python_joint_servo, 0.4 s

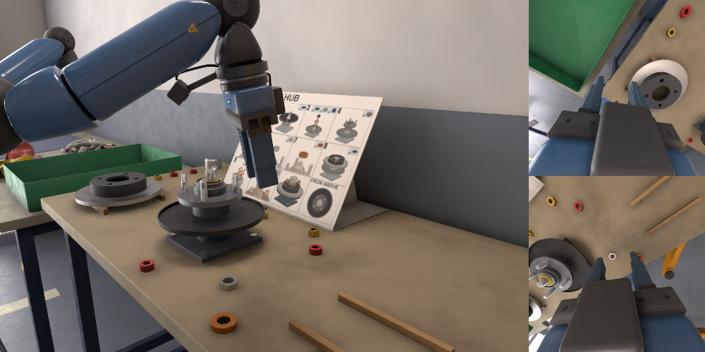R joints 25 9 110 0 -110 -1, 461 -393 190, 15 -6 -99, -42 -91 0, 47. L joints 25 9 110 0 -110 0, 459 398 186, 14 6 -99, 42 -91 0, 46. Torso joints 837. Base. Camera 99 -831 341, 62 74 -26, 76 -65 -2
right.servo_j([0.442, 0.157, 1.915, 0.008, -1.916, -0.010])
right.gripper.move(0.047)
left.servo_j([0.440, 0.151, 1.917, -0.002, -1.916, -0.002])
left.gripper.move(0.046)
torso.move(0.837)
base.move(0.000, 0.000, 0.000)

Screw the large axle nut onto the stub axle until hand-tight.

right.servo_j([0.447, 0.162, 1.902, 0.010, -1.910, -0.013])
left.servo_j([0.431, 0.151, 1.917, -0.006, -1.917, 0.005])
base.move(-0.019, 0.019, 0.000)
